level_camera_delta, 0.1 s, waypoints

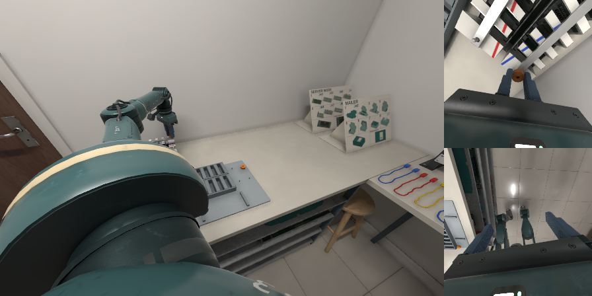R 370 226 29, 0 100 0, 59 0 -81, 110. L -274 404 678, 0 100 0, -78 0 63, 23. Base. Head 54 36. Camera 538, 0 59 81, 100 0 0

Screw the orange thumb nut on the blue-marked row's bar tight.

R500499500 L500500500500501500477 B501500500 E499500
